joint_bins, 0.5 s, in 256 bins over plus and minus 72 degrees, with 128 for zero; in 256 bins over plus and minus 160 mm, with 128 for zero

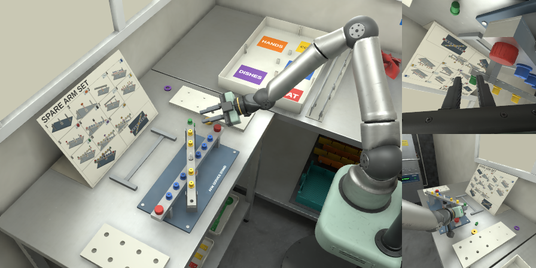R joints 55 45 51 123 -45 -29 140, 627 10 119, 81 47 -36, -59 65 -48, 23. Torso joints 483. Camera 168 891 1089, 32 -60 -73, -88 -48 0

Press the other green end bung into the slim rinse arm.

110 120 107 115 91 145 83 60 128
